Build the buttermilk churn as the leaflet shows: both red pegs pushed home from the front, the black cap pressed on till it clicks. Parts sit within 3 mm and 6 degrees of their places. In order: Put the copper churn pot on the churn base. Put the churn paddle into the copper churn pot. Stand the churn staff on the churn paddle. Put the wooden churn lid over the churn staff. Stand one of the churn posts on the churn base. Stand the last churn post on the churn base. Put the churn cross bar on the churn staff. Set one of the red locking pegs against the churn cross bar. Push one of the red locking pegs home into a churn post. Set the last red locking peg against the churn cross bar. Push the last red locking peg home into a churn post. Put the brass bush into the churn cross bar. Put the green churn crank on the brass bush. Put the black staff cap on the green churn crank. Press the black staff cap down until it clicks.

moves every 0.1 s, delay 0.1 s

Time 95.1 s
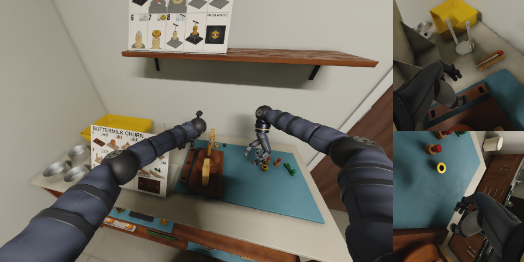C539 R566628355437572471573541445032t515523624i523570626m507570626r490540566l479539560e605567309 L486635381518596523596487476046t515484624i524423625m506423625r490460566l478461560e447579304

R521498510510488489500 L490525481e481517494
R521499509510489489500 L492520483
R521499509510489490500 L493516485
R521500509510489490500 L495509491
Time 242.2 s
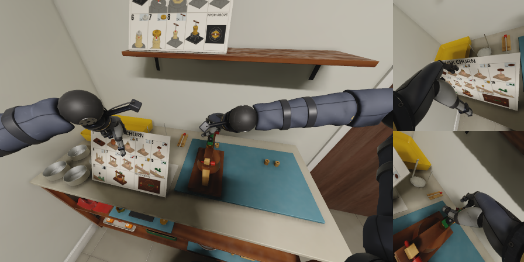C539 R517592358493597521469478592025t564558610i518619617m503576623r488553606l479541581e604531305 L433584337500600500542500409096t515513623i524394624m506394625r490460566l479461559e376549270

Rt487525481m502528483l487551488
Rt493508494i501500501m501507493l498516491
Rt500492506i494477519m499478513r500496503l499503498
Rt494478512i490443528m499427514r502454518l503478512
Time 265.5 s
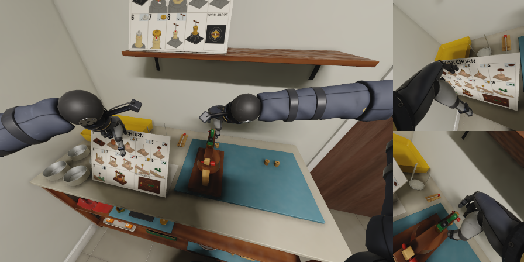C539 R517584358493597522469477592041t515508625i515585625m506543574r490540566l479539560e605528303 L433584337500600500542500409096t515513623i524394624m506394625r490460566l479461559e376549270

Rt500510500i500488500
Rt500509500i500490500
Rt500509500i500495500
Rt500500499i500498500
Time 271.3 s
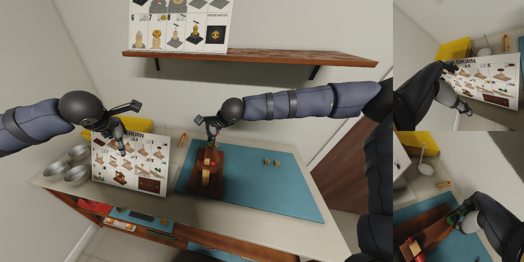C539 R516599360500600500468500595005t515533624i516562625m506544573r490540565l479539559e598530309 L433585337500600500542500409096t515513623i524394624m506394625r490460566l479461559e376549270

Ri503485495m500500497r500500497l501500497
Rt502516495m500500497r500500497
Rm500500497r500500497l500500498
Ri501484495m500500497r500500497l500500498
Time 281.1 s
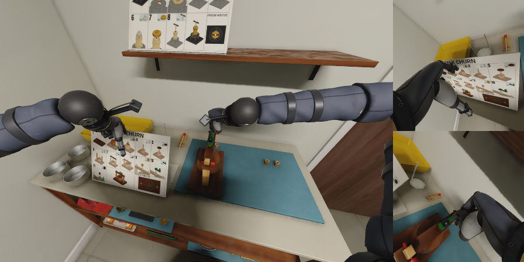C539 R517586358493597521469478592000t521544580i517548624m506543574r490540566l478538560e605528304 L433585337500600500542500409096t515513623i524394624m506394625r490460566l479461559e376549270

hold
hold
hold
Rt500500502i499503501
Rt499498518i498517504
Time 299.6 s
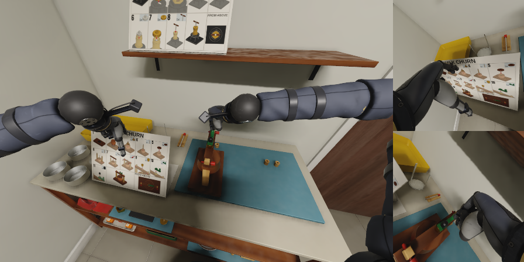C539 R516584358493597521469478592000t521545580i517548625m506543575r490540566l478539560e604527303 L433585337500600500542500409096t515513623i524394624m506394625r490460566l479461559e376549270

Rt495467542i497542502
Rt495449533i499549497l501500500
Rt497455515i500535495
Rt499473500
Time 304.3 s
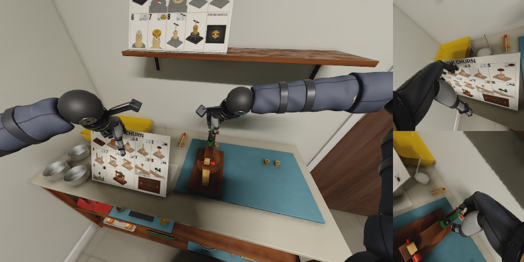C539 R516587359497600508469491595016t515525624i515568626m506543574r490540566l479539560e601525305 L433584337500600500542500409096t515513623i524394624m506394625r490460566l479461559e376549269

R500502501496500499500
R499503501496500498500
R499503501497500499500
R499504501497500499500
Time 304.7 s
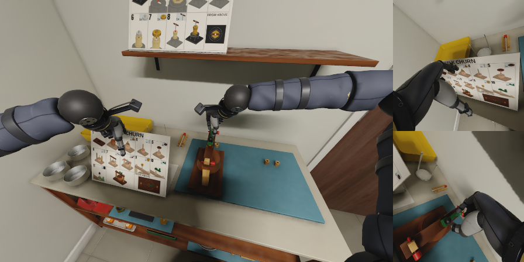C539 R516588359499600503468497595016t515525624i515568626m506543574r490540566l479539560e599525306 L433584337500600500542500409096t515513623i524394624m506394625r490460566l479461559e376549270

R500507501
R500511501
R500513500
R500514500499500500500
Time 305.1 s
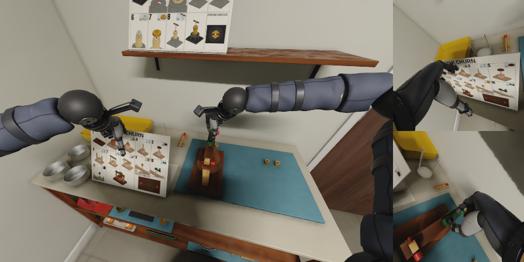C539 R516591360500600500468500595016t515525624i515568626m506543574r490540566l479539560e598526308 L433584337500600500542500409096t515513623i524394624m506394625r490460566l479461559e376549270

R500515500
R500515500e498503503
R500511499
hold
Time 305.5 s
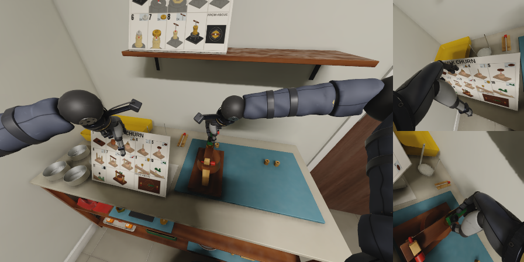C539 R516598359500600499469501595016t515525624i515568626m506543574r490540566l479539560e597528309 L433584337500600500542500409096t515513623i524394624m506394625r490460566l479461559e376549269

hold
Rt500501500i500498500
Rt500506500i501494500
hold
Ri500494500
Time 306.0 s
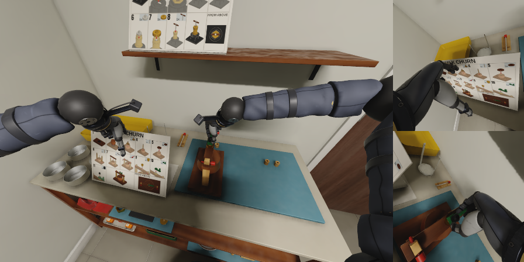C539 R516599359500600500468500595013t515526624i515566626m506543574r490540566l479539560e597529309 L433584337500600500542500409096t515513623i524394624m506394625r490460566l479461559e376549270

Rt500504500i500494500
Rt499500500i500497500
Rt500507498i501493497m500500499r500500499l500500499
Rt501514496i502487495m500500497r500500497l501500497
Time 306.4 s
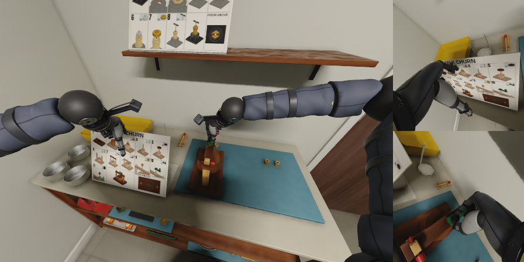C539 R516599359500600500468500595007t515530625i516561626m506543574r490540566l479539560e597528309 L433584337500600500542500409096t515513623i524394624m506394625r490460566l479461559e376549270

Rt502519494i503484494
Rt502518494m500500497r500500497l501501497
Ri502484494m500500497r500500497l501500497
Rm500500497l500500498
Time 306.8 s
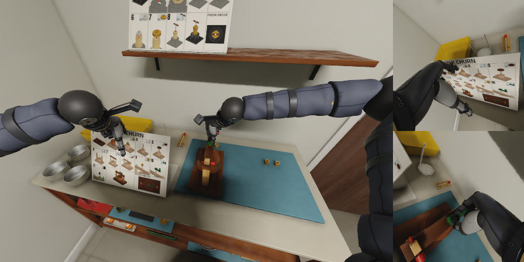C539 R516599359500600500469500595005t515532624i517560625m506543571r490540563l479540557e597528309 L433584337500600500542500409096t515513623i524394624m506394625r490460566l479461559e376549269

R500499500m500500497r500500497l500500498
hold
Rm500500497r500501497l500501498
hold
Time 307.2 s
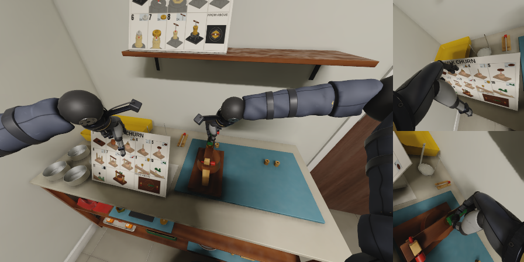C539 R516599359500600500469500595005t515532624i516560625m506544568r490540560l479540554e597528309 L433584337500600500542500409096t515513623i524394624m506394625r490460566l479461559e376549269

Rm500500497r500501498l500501498
hold
R500500500501500500500
R500501499501500499500m500501498r500501499l500501499
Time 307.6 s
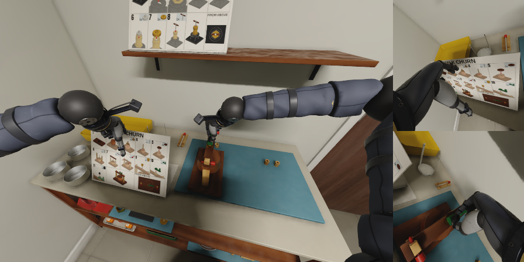C539 R516599360500600500469500595005t515532624i516560625m506544564r490541557l478541552e597528309 L433584337500600500542500409096t515513623i524394624m506394625r490460566l479461559e376549269

R500502499501500499500
R500502499
R500502499r499501499
hold
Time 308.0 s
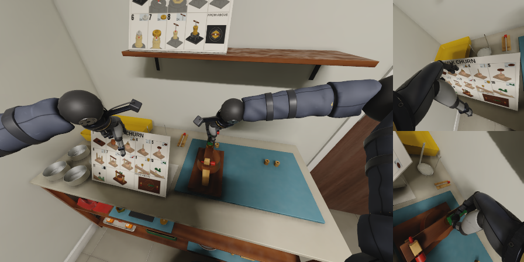C539 R516599359501600501469499595005t515532624i516560625m506545563r490542556l478542551e597529309 L433584337500600500542500409096t515513623i524394624m506394625r490460566l479461559e376549270

hold
Rt501512496i502488496
Rt500503499i500497499
Rt500499500i500501500
Rt500498500i500502500
Rt500497500i500503500
Rt500496500i500505500m500500501r500500501
Rt500496500i499506500m500500502r500499502l500499501
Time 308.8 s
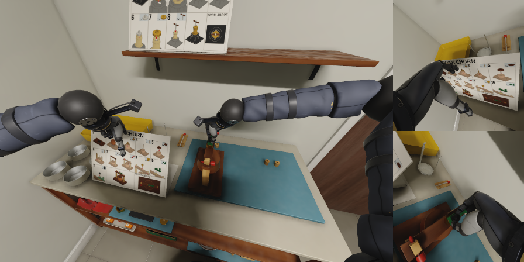C539 R516600359501600501469499595009t515529624i515563625m506545562r489543556l478542551e597529309 L433584337500600500542500409096t515513623i524394624m506394625r490460566l479461559e376549270

Rm500499507r501498506l501498505
R500500500501500499500i500502500m500500506r500499504l501498504
Rm500500504l501499506
R500500500500500500500m500500502r500500502l500499504
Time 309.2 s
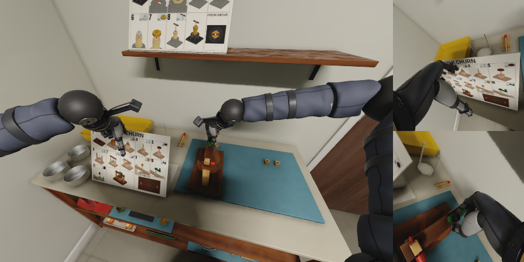C539 R516600359501600501469499595016t515526624i515569625m506544567r490541560l478540554e597529310 L433584337500600500542500409096t515513623i524394624m506394625r490460566l479461559e376549270

Rm500500502l500499504
Rm500500502r500500502l500500502
Rm500500502r500500502
R500497500m500500502r500500502
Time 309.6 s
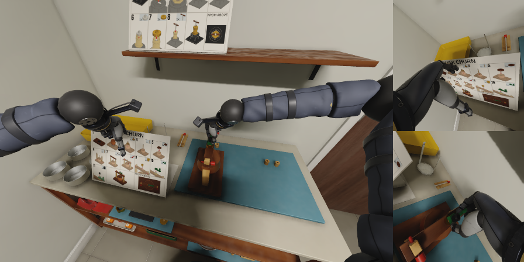C539 R516600359501600501469499595016t515525624i515569625m506544571r490541563l478539559e597529310 L433584337500600500542500409096t515513623i524394624m506394625r490460566l479461559e376549270

R500490500m500500502r500500502l501500500
R500485499501500500500m500500502
R501486498504500502500m500500502r500499501
R502490497507500503500
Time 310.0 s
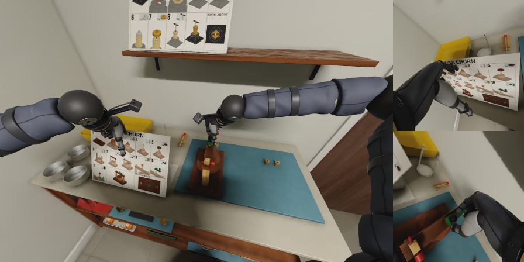C539 R516595359501600503468498595016t515525624i515569625m506544573r490541565l479539560e597527309 L433584337500600500542500409096t515513623i524394624m506394625r490460566l479461559e376549269

R502494497510500504500
R502496497511500504500
R502498497509500504500
R501498498506500503500
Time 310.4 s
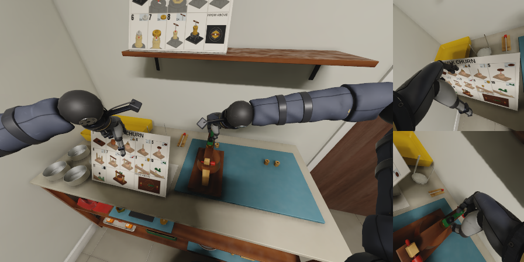C539 R516593358495598517469482593016t515525624i515569625m506544574r490540566l479539559e602529306 L433584337500600500542500409096t515513623i524394624m506394625r490460566l479461559e376549270

Re503499498
R500500500501499500500
hold
R500500499500500500500
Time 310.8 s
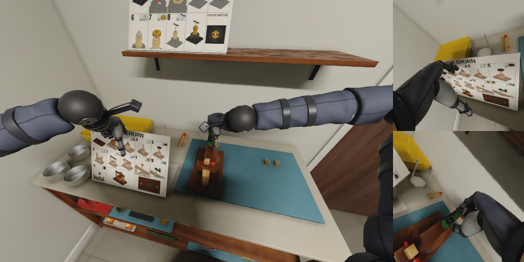C539 R517592358493597522469477592016t515525624i515569625m506544574r490540566l479539559e604530305 L433585337500600500542500409096t515513623i524394624m506394625r490460566l479461559e376549270

hold
Ri500501500
Rt517507500i500508501m499500508r500500502
Rt542526491i501539496m498512534r499501520l500499507
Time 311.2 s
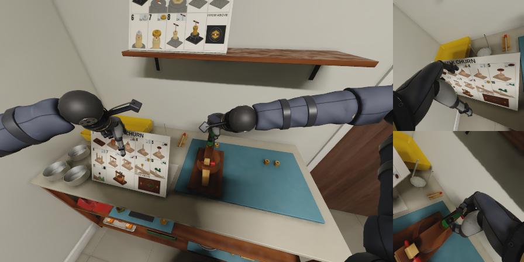C539 R516592358493597521469478592016t516525624i515570625m506544574r490540566l479539559e604530305 L433585337500600500542500409096t515513623i524394624m506394625r490460566l479461559e376549270

Rt550545475i506560483m496557550r496530550l496509531
Rt532558460i509555476m498600524r492583543l486544543
Rt501555457i509533478m500595491r493600508l480579519
R500500500t486537472i506514488m502554475r496573481l484571494
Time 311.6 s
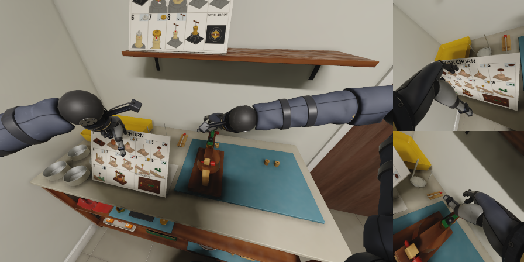C539 R516592358493597521469478592034t571578594i522632608m503621624r484595622l469563602e604530305 L433585337500600500542500409096t515513623i524394624m506394625r490460566l479461559e376549269

Rt493514487i503504496l491536485
Rt496500501i497488511m500493505r500505496l497508493
Rt497484511i491458526m499449521r501476515l500491507
Rt487470514i491428525m500408499r504425516l509456515
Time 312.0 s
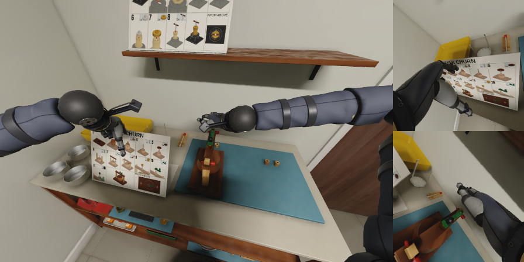C539 R516592358493597521469478592023t559601576i524633608m504644612r482642601l457618590e604530305 L433585337500600500542500409096t515513623i524394624m506394625r490460566l479461559e376549270

Rt476459508i496427512m502410463r507404478l518427492
Rt469457495i500450499m503449448r507430451l517436465
Rt479471493r504473453l518471458
Rt487484495i500492498
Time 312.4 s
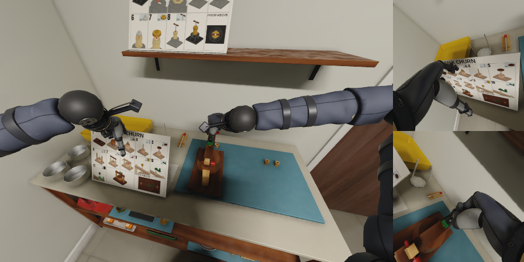C539 R516592358493597521469478592000t530554584i517553626m506545581r490541578l476541575e604530305 L433585337500600500542500409096t515513623i524394624m506394625r490460566l479461559e376549270

Rt495495499i500497499m500499497
Rt497498499i500497499l500500497
R500503500i500499500m500500499
R500505501i500499500
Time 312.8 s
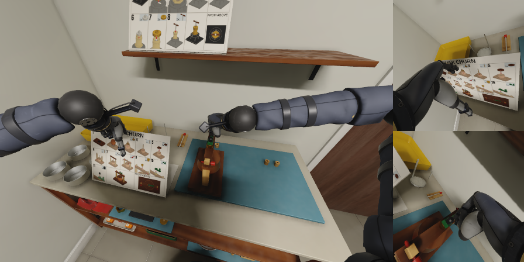C539 R516592358493597521469477592000t522545581i517548624m506543575r490540566l477539560e604530305 L433585337500600500542500409096t515513623i524394624m506394625r490460566l479461559e376549270

R500506501i500500501
R500506501
R500507500
R500507499
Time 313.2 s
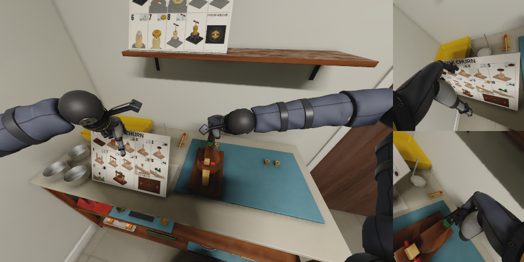C539 R516595359493597521469478592000t521544580i517547624m506543574r490540566l477539559e604531306 L433585337500600500542500409096t515513623i524394624m506394625r490460566l479461559e376549269

R500508499
R500511499
R501514499
R502516500
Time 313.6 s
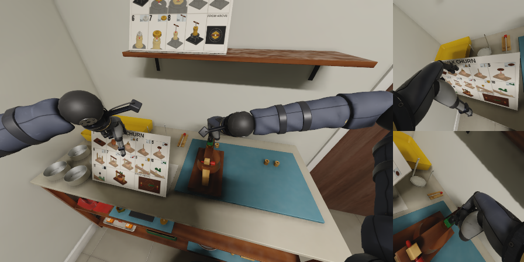C539 R516596359492597523469476592000t521544580i517548624m506543574r490540566l477539559e604533307 L433584337500600500542500409096t515513623i524394624m506394625r490460566l479461559e376549270

Ri500501500
Ri500502501
R502515500i500501500
hold
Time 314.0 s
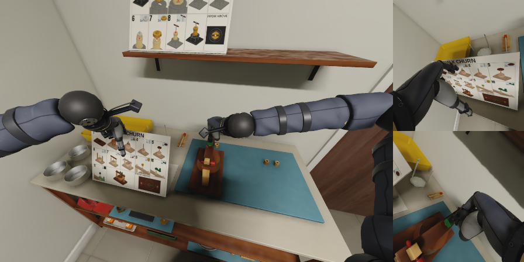C539 R516596359492597524469475592000t521544580i517548625m506543574r490540566l477539559e604533308 L433585337500600500542500409096t515513623i524394624m506394625r490460566l479461559e376549270

hold
hold
R502510500
R502504500e498496500
R502499501e497494499
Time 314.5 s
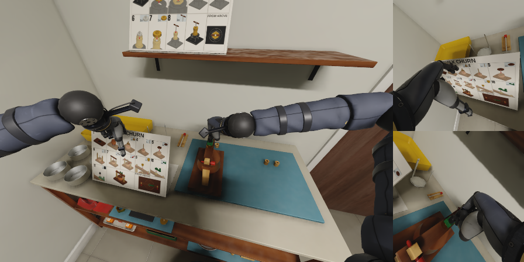C539 R516596359492597523469476592000t521544580i517547624m506543574r490540566l477539559e604533307 L433584337500600500542500409096t515513623i524394624m506394625r490460566l479461559e376549270

R501495500e499494498
R500490500i499502501
R500487499i499501500
R500492499i500502501
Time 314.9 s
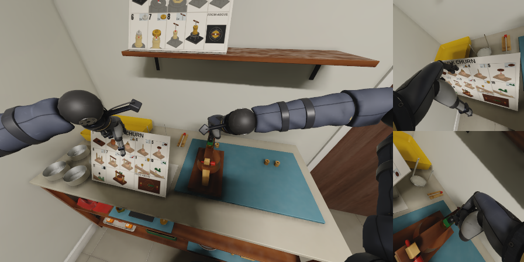C539 R516594358493597521469478592000t521544580i517546624m506543574r490540566l477539559e604530305 L433584337500600500542500409096t515513623i524394624m506394625r490460566l479461559e376549269

hold
R500500501i500502501
hold
R500498500
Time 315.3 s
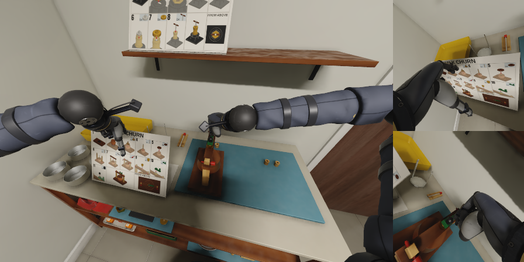C539 R516592358493597521469478592000t521544580i518548625m506543574r490540566l477539559e604530305 L433584337500600500542500409096t515513623i524394624m506394625r490460566l479461559e376549269

R500492499
R500485500
R500483500
R500485500
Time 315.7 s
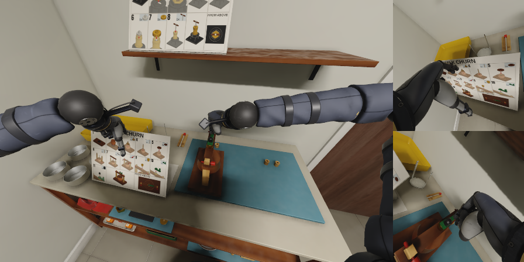C539 R516589358493597521469477592000t521544580i518548625m506543574r490540566l477539559e604528304 L433585337500600500542500409096t515513623i524394624m506394625r490460566l479461559e376549270

R500491500
hold
hold
R500500500
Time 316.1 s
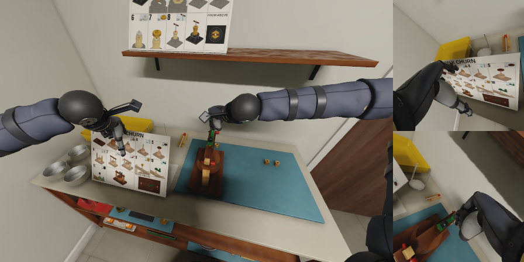C539 R516584358493597521469478592000t521544580i518548625m506543574r490540566l477539559e604527303 L433585337500600500542500409096t515513623i524394624m506394625r490460566l479461559e376549270

hold
Rt500500508i499508502
Rt498491529i497527504
Rt495467542i497541502l501500500
Rt495449533i499545498
Rt496455514i500532495l501500500
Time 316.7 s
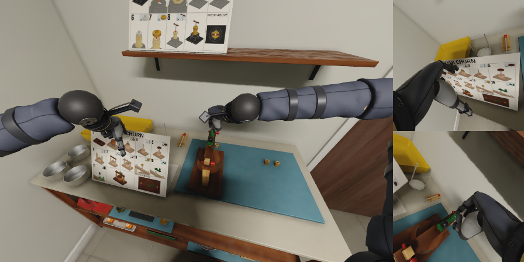C539 R516584358493597521469478592008t519535610i515573629m506543574r490540566l478539559e604527303 L433585337500600500542500409096t515513623i524394624m506394625r490460566l479461559e376549270

Rt499473500
Rt499489498
hold
Rt500502500i500499500
